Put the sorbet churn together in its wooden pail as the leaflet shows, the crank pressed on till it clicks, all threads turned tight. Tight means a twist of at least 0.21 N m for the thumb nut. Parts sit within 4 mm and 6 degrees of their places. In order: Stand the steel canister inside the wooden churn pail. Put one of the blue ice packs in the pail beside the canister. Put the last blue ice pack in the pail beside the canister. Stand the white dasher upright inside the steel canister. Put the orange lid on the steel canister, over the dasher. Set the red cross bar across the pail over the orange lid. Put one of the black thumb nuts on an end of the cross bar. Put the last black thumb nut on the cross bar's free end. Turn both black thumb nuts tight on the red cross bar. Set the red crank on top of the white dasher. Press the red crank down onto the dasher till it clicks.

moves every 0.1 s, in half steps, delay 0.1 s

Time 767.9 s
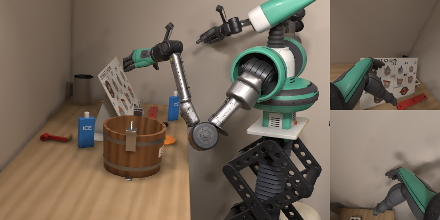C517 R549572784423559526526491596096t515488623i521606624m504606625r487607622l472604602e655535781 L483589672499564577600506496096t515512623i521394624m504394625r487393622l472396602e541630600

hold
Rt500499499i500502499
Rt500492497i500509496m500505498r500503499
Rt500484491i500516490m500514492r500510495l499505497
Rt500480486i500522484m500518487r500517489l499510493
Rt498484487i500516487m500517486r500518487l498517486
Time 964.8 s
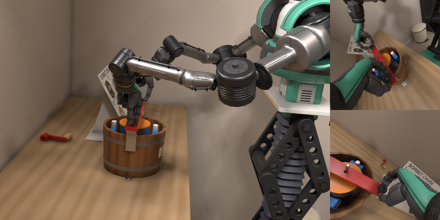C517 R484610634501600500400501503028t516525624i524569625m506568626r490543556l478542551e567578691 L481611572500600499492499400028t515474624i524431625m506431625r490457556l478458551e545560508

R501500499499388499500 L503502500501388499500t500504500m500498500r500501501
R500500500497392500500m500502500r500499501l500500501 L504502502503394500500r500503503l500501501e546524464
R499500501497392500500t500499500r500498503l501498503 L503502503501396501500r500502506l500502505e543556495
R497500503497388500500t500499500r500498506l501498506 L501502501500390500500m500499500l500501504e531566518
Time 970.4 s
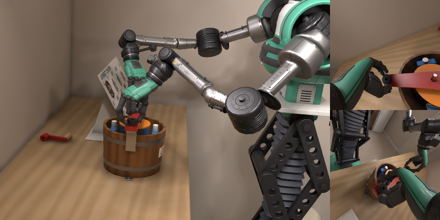C517 R483610634500600500549500413036t515521624i524572625m506572625r490540565l479539559e547561680 L481611572499600501590500543035t515478624i524428626m507428625r490461565l479461559e555580515

Lr500499501
hold
hold
R499500501501502501500i500499500 L500500500501502499500i500502500
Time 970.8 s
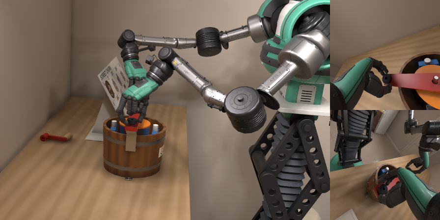C517 R484609634500600500551500414036t515521624i524572625m506572625r490540566l478539560e546561678 L481611572500600500589501545035t515478624i524428626m507428625r490460566l479461560e555580517

R499500501501504501500t500504500i500495500m500496500 L500500500501504499500t500496501i500506500m500504501
R500500500500508500500 L500500500500508500500
R501500499500510500500t500504500i500495500m500496500 L500498500500512500500t500496500i500505500m500505500
R503500500500520500500t500503500i500501500m500496500 L501498499500520500500t500497499m500502499
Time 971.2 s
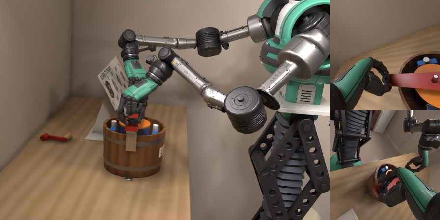C517 R483610634500600500547500412029t515525624i524569625m506569625r490540566l478539560e547561679 L481611573500600500591500542028t515475625i524433626m507431626r490460566l479461560e555580516

R500498500500534500500t500503500m500496500 L501500499500534500500t500492498i499505499m500503499r500500499l500500499
R500500503500566500500t500499500i500499500m500501500 L501500499500566500500t500491498i499505498m500503499r500500497l501500497e517478442
R501500501500598500500t501505499i500495499m500499499r500500499l500500499 L501500499500598500500t500490498i499506498m500504499
R504500502499616501500t502509498i499493499m500497499r500500497l501500497 L501498499500614500500t500488497i499506498m500504498r500500497l501499497
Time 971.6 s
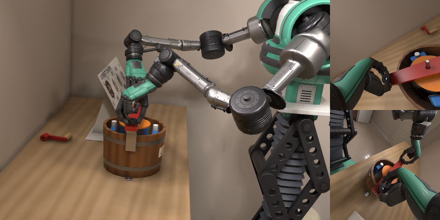C517 R483610634501600501515501401028t515526624i524569625m506568625r490540566l478539560e551564685 L481612573501600500600499509025t516474624i523434625m507434625r490460564l479461558e557578510

R503498500499618501500t501511497i499493498m500494498 L501498499501618501500t500487496i499507498m499505498r500500497l501500498
R501498499499614501500t501512497i499493498m500493498r500500497l501501497 L500498497501616501500t500486496i499509498m499506498r500500497l500500498
R501496499499610501500t502513496i499491498m500492497r500500497l501500497e550524527 L499496499501612501500t500484495i499511497m500508497r500500497l500500498e485456478
R500496500499610501500t502514496m500492497l500500498 L499496499503610500500t500485496r500500497l500500498
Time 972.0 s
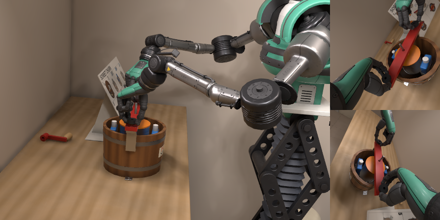C517 R484610634501600501439501420024t515528624i524566625m506568625r490540562l479540556e565569698 L481612572500600499575499434023t516472624i524434626m506433625r490460561l479460555e559570498

R500496500499610501500r500500497l500500498 L497496497503608500500l500499498
R500496500499612501500l500500498 L499496499503612500500r500499498l500499498
R500496500500616500500r500501497l500501498 L499496499501616501500
R500496500500620500500 L497496500501620501500
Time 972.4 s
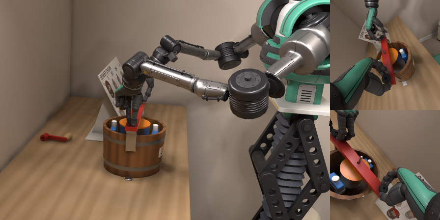C517 R484610634501600499401501485023t515529623i524566625m507568625r491540559l479540553e570575697 L481612572500600499509499400023t516472624i524434625m507433625r490459558l479459552e552565502

R500496500501620501500e458526415 L499496501500620500500t499485495r499499499l500499499e427458600
R500496500501592501500m499492497r499501499l500501498 L500494500500592500500
R500496500503546500500 L500494500500548500500
Rt501516495i498491497m499490497r499501499 Lt499485496r500499499
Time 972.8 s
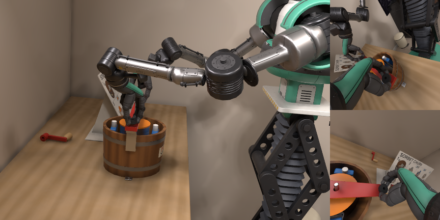C517 R484610634500600499415501553023t515528624i524566625m506567625r490541557l478541552e564581682 L481612572500600500442500418023t516472624i524434625m507433625r490459557l478458551e539559520

hold
hold
R501498501500500500500m500491497r500501499
hold
R503498500
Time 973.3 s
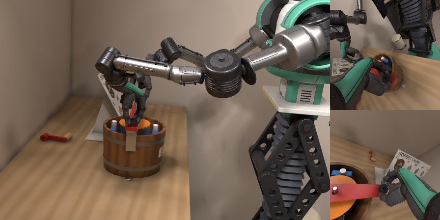C517 R484610634500600500416500555023t515528624i524565625m506567625r490542556l478541551e563582681 L481612572500600500440500420023t516472624i524434625m507433625r490458556l478458551e538559522

hold
R501498501500496500500t501513496i499493498m500493497 L500494500500498500500t500488497i499508498m499507498r500499500
R501496501500480500500t500505499i500497499m500497499 L500494500500482500500t500495499i499503499m500503499
R501496501500460500500t500499500i500501500m500501500 L500496500500460500500t500501500i500499500m500499500r500501500
R501496501500428500500i500501500 L500496500500428500500t500501500i500499500r500501500
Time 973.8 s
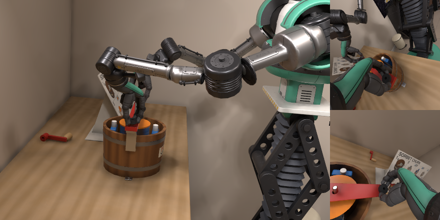C517 R484610634500600500414500551024t516527624i524566625m506567625r490543556l478541551e564581682 L481612572500600500444500417024t516472624i524434626m506433625r490457556l478458551e539559521

R501498501500400500500t499499500i500502500m500502500 L500496500500400500500t500502500i500499500m500499500
R503500503500382500500t499499500i500502500m500503500 L501498499500384500500t500502500i500498500m500498500
R501500501499378499500t499497500i500503500m500504500 L501500499500382500500t500504500i499497500m500496500e564510417
R500500500499380499500t500498500i499502500 L504502502503384500500i499497500m500497500e560518441
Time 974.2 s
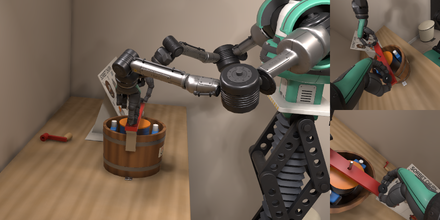C517 R484610634501600501402501482030t515525624i524569625m506570625r490543556l478541551e569575697 L481611572500600499513499401029t515475624i525430626m507430625r490458556l478458551e552564502

R499498501497384500500 L504502502503386500500m500499500r500500503l500501501e557546476
R499498501497386500500t500499500i500502500r500500503l500500503 L501502501501386499500t500502500r500501504l501502505e544556503
R497498503497386500500t500498500r500499503l500499503 L500502500500386500500r500503504l500501504
R497500500497384500500i500501500r500498507l501498506 L500502503500384500500r500501506l500501503
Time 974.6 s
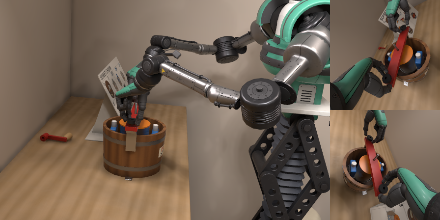C517 R484610634501600502437502422033t515523624i524571625m506572625r490542556l478541551e567569699 L481611572500600500574500432035t515478624i524428626m507428625r490459559l478460553e560571499

R497500500497382500500r500499504l500499504 L499502501500382500500l500500502
R499500499499380499500r500500504l500500503 L500502500499380499500
R499498499500382500500r500500502l500500502 L500500500497380500500r500500502l500500502
R499498499500414500500r500500502 L501500501497412500500
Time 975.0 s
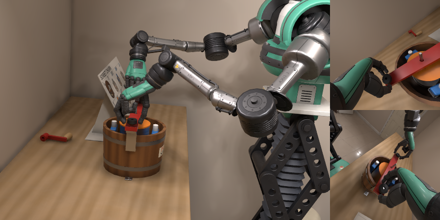C517 R484610635500600501514501401035t515522624i524572625m506572625r490541563l478540557e553565687 L481611572500600501600500507035t515478624i524428626m507428625r490460564l478460557e559579508

R500498500500458500500r500500502 L501500501496458498500l500500502
Rl501500501
Rr500499501 L503500500499498499500
Rr500499501 L503500500l501501501
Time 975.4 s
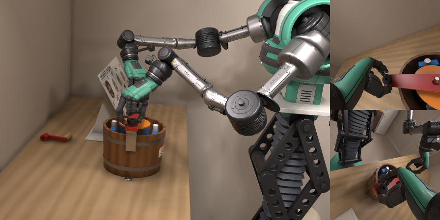C517 R483610634500600500551500414035t515522624i524572625m506572625r490541565l479539559e546561678 L481611572500600500589500545035t515478624i524428626m507428625r490460566l478460559e556582519

Rl500500501
hold
Ri500499500m500499500 Lt500499500i500503499m500501500
R500500500500502500500t500504500i500495500m500495500 L500500500500502500500t500496500i500506499m500505500
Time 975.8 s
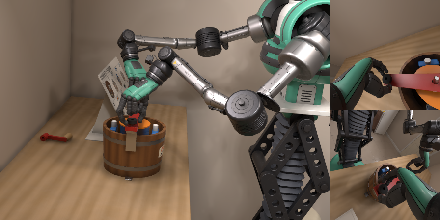C517 R484610634500600500551500414035t515522624i524572625m506572625r490540566l479539560e546561678 L481611572500600500589500545035t515478624i524428626m507428625r490460566l479461560e556582519

R500500500500504500500 L500500500500504500500
R500500500500506500500i500495500m500495500 L501500499500506500500t500496500i500504500m500505500
R500498500500508500500t500503501i500496500m500499500 L503500500500508500500t500499500
R500498500500516500500i500499500 L501500501500516500500t500496499i500501500m500501499l500500499
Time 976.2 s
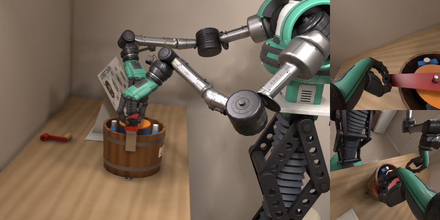C517 R483610634500600500549500413028t515525624i524568625m506568626r490540566l478539560e546561678 L481611572500600500590500543027t515475624i524433625m507433625r490460566l479461560e556582518

R500498500500528500500t500501500i500499500m500498500 L500500500500528500500t500491498i499503499m499503498r500500498l500500498
R500500500500556500500t501507498i499495499m500494498r500500498l500500499 L500500500500558500500t500489497i499505498m499505498r500500497l501500497
R501500501500590500500t501512496i499493498m500492497r500500497l501500497 L501498499500590500500t500489497r500500497
R501500501500612503500t501513496i499492498e577530584 L501498499500612500500t500488497i499506499m500506499r500500497l501499497e520460420
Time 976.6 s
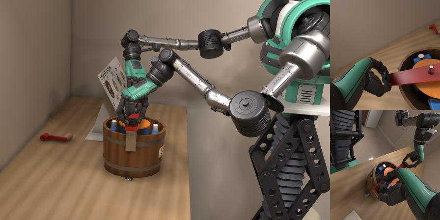C517 R483610634501600501529500404026t515526624i524567626m506567626r490540566l478539559e550564683 L481612573500600500597500523024t516473624i523434625m506434624r490460564l479461558e558581513

R501498501500618503500t501514496m500492497r500500497l501501497 L500498497501618501500t500486497i499507499m500507498r500500497
R501498501499618501500t502515496i498491498m499491497r500500497 L500498497501618501500t499486496i499508498r500500497l500500498
R503498500497616500500l500500498e556526533 L499498499501616501500m500508497r500500497l500500498
R503498500499614501500r500500497l500500498 L499496499503614500500l500500498
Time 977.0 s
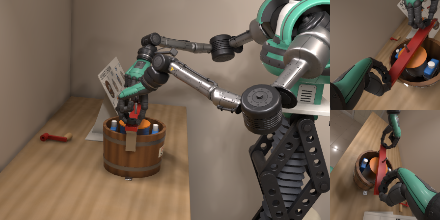C517 R484610634501600501452501412024t515528624i524566625m506567625r490540562l479540556e564569698 L481612572500600499585499447023t517472624i523433625m506434625r491460561l479460555e561573500

R500498500500614503500i499491497l500500498e524538488 L499496499503614500500r500499498l500499498
R500496500500600503500 L499496499503600500500
R500496500500572500500r500501498l500501498 L500494500501572501500
R500496500500550500500 L500494500501550501500t498486496r499499499l500499499
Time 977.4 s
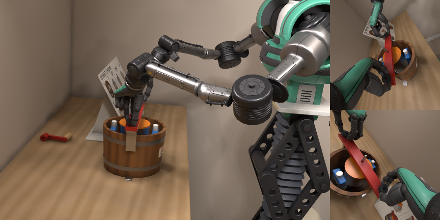C517 R484610634500600499405500470023t515528624i524566625m506566625r490540559l479540553e570576697 L481612572500600500524500403023t516472624i523433625m506434625r491460558l479460552e554569503

R501496501501542501500 L500494500500542500500
R501496501501540501500r500501499l500501499 L500496500500540500500
R501496501501540499500 L500496500500540500500r500499499l500499499
R500496500501538499500 L500494500500540500500
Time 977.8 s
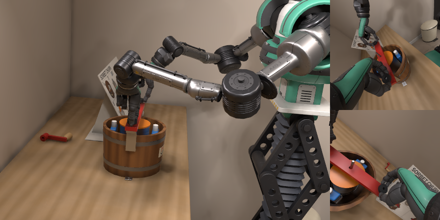C517 R484610634500600499400500502023t515527624i524566625m506566625r490541557l478541552e569579692 L481612572500600500492500400023t516472624i523433625m506434625r490459557l478459552e548567509

R500496500500538500500r499501499l500500499 L500496500500540500500
R501496501500540500500 L500496500500538500500t498487496r500498499
R503496500500540500500e482500475 L500496500499538501500
R501496499501540501500 L500496500499540501500
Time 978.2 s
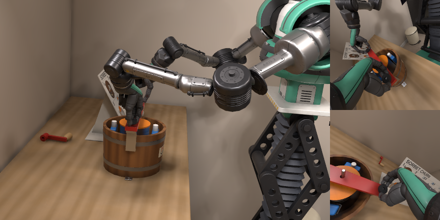C517 R484610634500600499404501529023t516527624i524565625m506566625r490542556l478542551e567582686 L481612572500600500465500406023t516472624i523434625m506434625r490458556l478458551e544565515

R500496500501538501500 L500494500500540500500
R501496501500530500500e484500477 L500496500500530500500
R501496501500516500500 L500496500500516500500
hold
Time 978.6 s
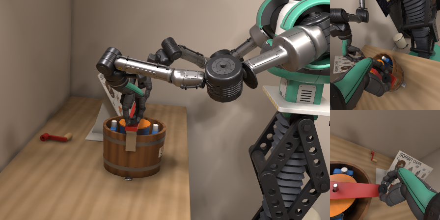C517 R484610634500600499415500552023t515527624i524565625m506566625r490542556l478542551e564582681 L481612572500600501442501418023t515472624i523434625m506434625r490457556l478458551e539561522

hold
L501498501500500500500
Rt500516495r500501500
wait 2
R501496501500480500500t501514496i499493498m500493497 L500496500499480501500t499489497i499507498m500507497
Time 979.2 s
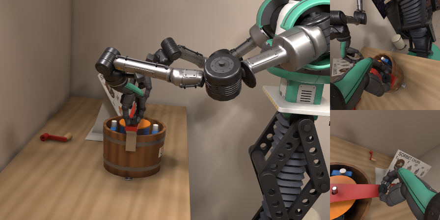C517 R484610634500600499416500554023t515527624i524565625m506566625r490543556l478542551e563581681 L481612572500600501440501420023t515472624i523434625m506434625r490457556l478458551e539561523

R501496501501456499500t500506499i499497499m500497499 L500496500499456501500t499495499i500503499m500503499
R501496501501424499500t500499500i500501500m500501500 L500496500500422500500t501500500i500499500m500499500
R501498501500398500500i500501500 L500496500500398500500t500501500
R503500500500384500500t499499500i500502500m500502500 L501496499500384500500t500501500i499498500m500498500
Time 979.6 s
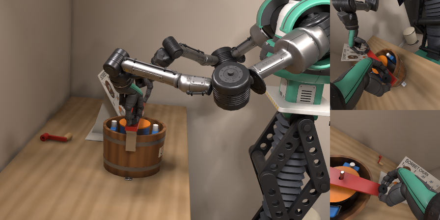C517 R484610634501600500402501520026t516525624i524567625m506567625r490543556l478542551e566580687 L481612572500600500474500403026t515473624i524432625m506432625r490457556l478458551e544565516

R503500503500380500500t499499500i500502500m500503500 L501498499500382500500t500502500i499498500m500498500
R501500501499382499500t500496500i500503500m500505500 L501502499501382499500t500503500i500498500m500498500
R500500500497384500500t500497500i500502500 L503502500503384500500t500502500e552528470
R500500500497386500500 L501502501503386500500t500502500m500498500r500501502l500501501
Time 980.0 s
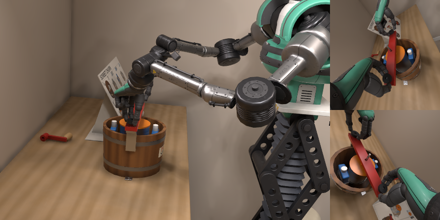C517 R484610634501600502424502435034t515522624i524571625m505571625r490543556l478542551e568571700 L481612572500600499561499421031t515476624i524429625m506430625r490457556l478458551e559572500

R499500501497386500500i500501500r500498503l501498504 L501502501501386499500i500499500
R499502501499384499500i500501500r500497504l500499503 L500502503499384499500t500502500r500502506l501502505
R499502499499382499500m501500500r500498506l501498506 L499502501499382499500r500501504l500501504
R499500499499380499500t500499500l500499503 L499502501499380499500i500499500
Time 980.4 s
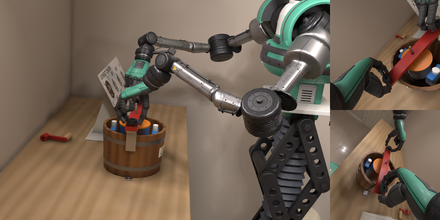C517 R484610635500600501485501401035t515522624i524572625m506572625r490540559l478540554e561568695 L481611572500600500598500478034t515477624i524429625m506428625r490459560l478460554e562577503

R499498499499382499500l500500503 L500502500499382499500t500501501r500500502l501502503
R500498497500418500500r500500502l500500502 L503502500497416500500l501501504
R501498499500462500500r500500502 Lr500500502l501501503
Rr500500502 L503500500r500500502
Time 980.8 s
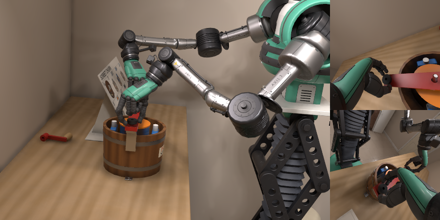C517 R483610634500600500549500413036t515521624i524572625m506572625r490540564l478540558e547561679 L481612572499600501590500544036t515479625i524428625m506428625r490459563l479461558e558584519

Rr500500502l501500501 L503498500499498499500l500500501
Rl501500501 Lr500500502
hold
Rt500504500i500495500m500495500 L500502500499502499500t500494500i500504500m500505500r500501502
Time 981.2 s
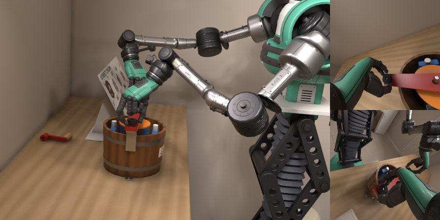C517 R484610634500600500551500414036t515521624i524572625m506572625r490540566l479539559e546561678 L481611572500600500589500545036t515479625i524428625m506428625r490459565l479461559e557584520

R500500500501504499500t500505500 L500500500500504500500
R500500500501506499500i500495500m500495500 L500500500500506500500t500494500i500504500m500505500
R500500500500508500500t500504500i500496500m500496500 L500498500500508500500t500500499i500504500m500503500
R500500500500512503500t500501500i500499500m500499500 L500500500500512500500t501496499i500499500m500501500
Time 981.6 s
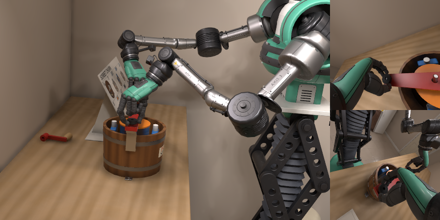C517 R484610634501600500548500412026t515526624i524567626m506567626r490540566l479539559e547561678 L481612572500600500591500542027t515475625i524432625m506433626r490460566l479461559e558584519

R499500501500522500500t500507498i499496499m500496498r500500499l500500499 L500500500500522500500t501489497i500502499m500503498r500500498l500500499
R499500501500542500500t501514496i499493498m499492497r500500497l500500497 L500500500500542500500t501482495i499505498m500506497r500500497l501500497
R499500501500578500500t501512497m499493497 L499498499500576500500t501480495i499508498m500508497
R501498501501604501500t501511497m499492497r500500497e570530582 L499498499500604500500t501482495r500500497l501499497
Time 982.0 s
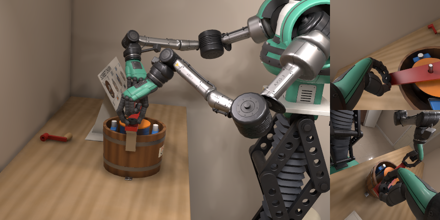C517 R484610634501600501519501402024t515528624i524566625m506567625r490540563l479540557e552565686 L481612572500600499599500513023t515472624i523433625m506435624r490460564l479461557e560582512

R501498501499618501500t501513497i498493498r500500497l501501498 L500498500501618501500r500500497l501500497
R501498501499618501500t501515496i498492498m500491497l501501498 L500498500501620501500l500500498
R500498500499616501500t502515496r500500497l501501498e561520544 L500496500503618500500r500500497l500500498
R500498500499614501500l500500498e546530517 L499496501503614500500
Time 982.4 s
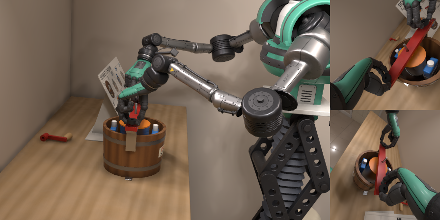C517 R484610634501600501450501413023t515528624i524566625m506567625r490540561l479540555e563568697 L481612572500600499583499445023t516471624i524432625m506434625r491460561l479461555e562576502

R501498501499614501500r500501497l500500498 L499496501503614500500t500484495m500508497r499500497l500499498
R501498501499614501500l500500498 L499496501501614501500
R499498501500616500500 L499496501501616501500
R499496501500620500500 L501496501501618501500t499484495r500499499l500499499
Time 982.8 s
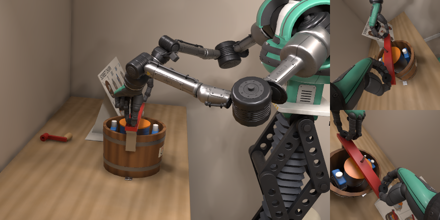C517 R484610634501600499401501484023t516528624i524566626m506567625r490541557l479541552e570577695 L481612572500600499509499400023t516471624i524432625m506434625r490460558l479460552e551569507

R500496500501622501500t501514496i499491497r500501499l500501499 L501496501501620501500
R501496501501610501500e458520421 L501494501500610500500
R501496501501568501500 L501494501500570500500r500499499l500499499
R501496501501528501500t500515496r500501499 L503494500499528501500
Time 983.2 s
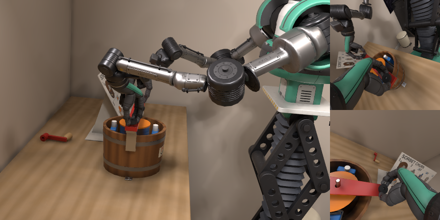C517 R484610634500600499413501550023t516528624i524565625m506567625r490542557l478541551e565582684 L481612572500600501445501417023t515471624i524432625m506434625r490459557l478459552e541563520

Rt500510498i499496499m500495498
Rt500512497i499495499m500494498r499501499 Lr500499499
Rt501515496i499493498m500492497 L503498500500500500500
hold
Rt501517495i498491497m499490496
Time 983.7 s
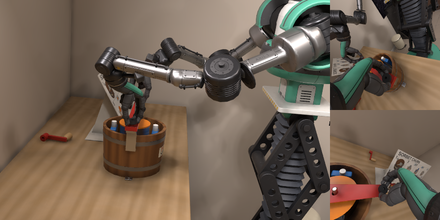C517 R484610634500600499416500555023t515527624i524565625m507566625r489543556l478542551e563582681 L481612572500600501440500420023t515471624i524433625m506434625r490458556l478458551e539562524

Ri498491498
hold
R503496503500490500500t500509498i499495499m500495498 L503496500500490500500t500491498i499505499m500505498
R503496503500472500500t500501500i500500499m501500500 L503496500500472500500t500499500i500501500m500501500
R503496503500444500500t500499500i500501500m500501500 L503496500500446500500t500501500i500499500m500499500
R503498503500412500500t499499500i500501500m500502500 L501496499500414500500t501501500i500498500m500499500
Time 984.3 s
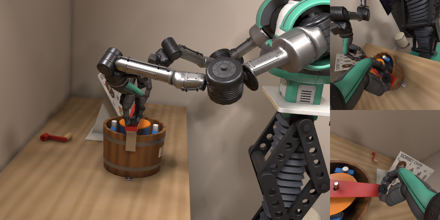C517 R484610634500600499410500544025t516526624i524566625m506567625r489543556l478542551e564581683 L481612572500600500451500413025t514473624i524432625m506433626r490458556l478458551e540563521

R504500502501390499500t499499500i500502500m500503500 L501498499500390500500t501501500i500497500m500498500
R503500500500380500500t499498500i500502500m500503500 L503498500500382500500t501502500i500497500m500498500
R501500499499380501500t499497500i500504500m500504500r500498502l500499501 L503500500500382500500t500503500i500497500m500497500
R500500500497382500500i500504500m500503500r500498506l501498505 L501500499501384499500t500504500i500499500r500502502l500501501
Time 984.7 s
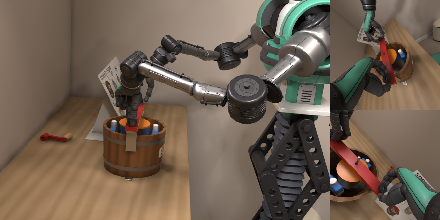C517 R484610634501600501408501462032t516524624i524570626m506571625r490542556l478541551e570574698 L481612572500600499533499406031t514475624i524428625m506430626r490458556l478458551e555571503

R499498501497384500500t500498500i500503500r500500505l500499504 L503502500501386499500r500503503l501503503
R497498503497386500500t500499500r500500503l500499503 L501502501500386500500r500501506l500501504
R497500503497386500500t500499500r500500502l500500502 L500502503500386500500r500500504l500501503
R497500500497382500500 L500500503500384500500r500500503l501500505
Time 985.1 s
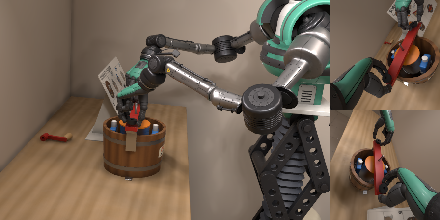C517 R484610635501600501463502407036t515522624i524573626m506573626r490541561l478540556e563569697 L481612572500600499590499457035t514478624i524428625m506428626r490460561l478460555e561575501

R497498497499380499500r500500502l501500502 L499502501500380500500r500500502
R497498497500380500500r500500502 L499502501500378500500r500500502l501500504
R499498499500394500500r500500502l501500502 L500502500499392499500r500500502l500500502
R500498500500436500500r500500502 L500500500497436500500r500500502
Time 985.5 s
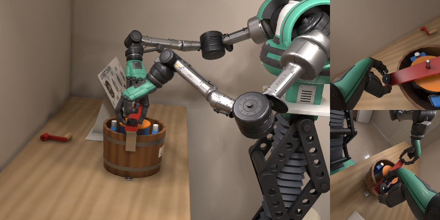C517 R483610634500600500541500409036t515521624i524573626m506573626r490541564l479540558e548562681 L481612572500600501594500535035t514478624i524428625m506428626r490460564l479461559e558583516

L503500500496476498500r500500502
Rl500499501
R503500500r500499501
R501500499500500500500
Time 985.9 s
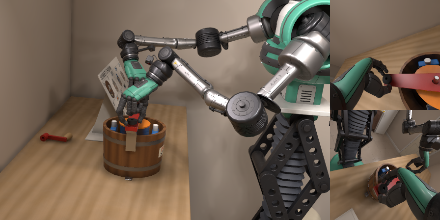C517 R484610634500600500550500414036t515521624i524573626m506573626r490541565l479539559e546561678 L481611572500600500589500545035t514478624i524428625m506428626r490460566l479461559e557583519

hold
Rt500504500i500495500m500496500 Lt501496500i500503500m500505499
R500500500500502500500t500505500i500494500m500494500 L500500500500502500500t501495500i500504500m500506499
R501500501500506500500t500505500i500494500 L500500500500504500500i500504500
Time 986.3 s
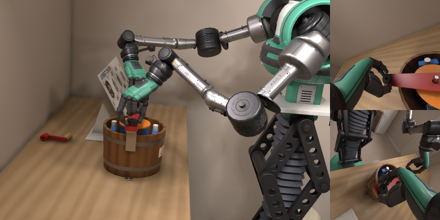C517 R483610634500600500550500414032t515523624i524570626m506571626r490540566l478539560e546561678 L481612572500600499589500545031t515476624i524430625m506431625r490460566l479461559e557583520

R501500501500508500500t500504500i500496500m500496500 L500500500500508500500t500501500i500504500m500503500
R500500500500512500500t500505499i499497499m500498499r500500499 L500500500500512500500t500496499i500501500m500501500
R500498500500522500500t501512497i499494498m500495497r500500497l501501498 L500500500500522500500t501489497i499503499m500504498r500500498l500500498
R500500500500540500500t502518494i498492497m500492496 L500498500500540500500t501482495i499506498m500506497r500500497e510488461
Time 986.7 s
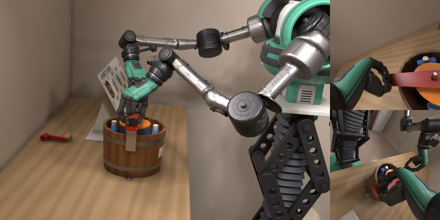C517 R484610634500600500542500409025t514527624i524566625m506567625r490540565l479539559e548562680 L481612572500600499593500536026t515475624i524433625m506434625r490460565l479461559e558583517

R500500500500572500500t502516495r500500497l501501497 L501498499500572500500t501482495i499507498m500507497l501500497
R500498500501602501500t502512497i499493498m500493498r500500497e567528580 L499498499500602500500i499507498m500507498r500500497
R501498501500616503500l501500498 L499498499503616500500r500500497l501499498
R501498501499618501500t502514497m499492498r500500497l500500498 L500496500503620500500r500500497l500500498
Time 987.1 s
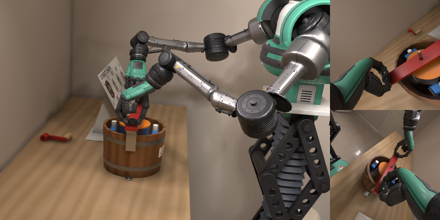C517 R484610634500600502481502402024t515528624i524566625m507567625r490540561l479540556e560568694 L481612572500600499597499475024t516473624i523433625m506434624r490460561l479460556e561577504

R500498500497616500500t502516496i499491498m499491497l500500498e560518545 L500496500503618500500r500500497l500500498
R500498500499616501500t502517495m499490497r500501497l500500498e549530520 L499496499501616501500
R500496500499614501500t502517495i498491498r500501497l500501498 L499496499501614501500i499508498m500508497r500499497l500499498
R501496501499610501500l500501498 L500496500503608500500
